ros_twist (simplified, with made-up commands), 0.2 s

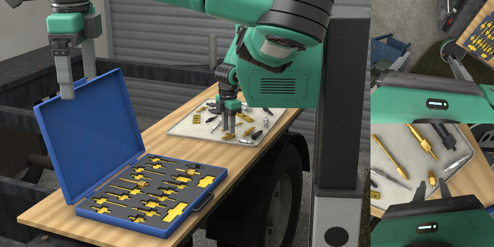R 213 -474 46, 0 1 -100, -57 82 1, 35. L 388 559 550, 0 0 -100, 0 -100 0, 110. Base. Camera 64 1437 827, 15 -92 -37, -99 -15 -4

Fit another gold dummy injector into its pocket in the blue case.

right_twist: {linear: {x: -0.001, y: 0.002, z: -0.072}, angular: {x: 0.00, y: 0.00, z: 0.00}}
right_gripper: {position: 0.035}
left_twist: {linear: {x: 0.000, y: 0.000, z: 0.000}, angular: {x: 0.00, y: 0.00, z: 0.00}}
left_gripper: {position: 0.110}
cmd_vel: {linear: {x: 0.000, y: 0.000}, angular: {z: 0.00}}
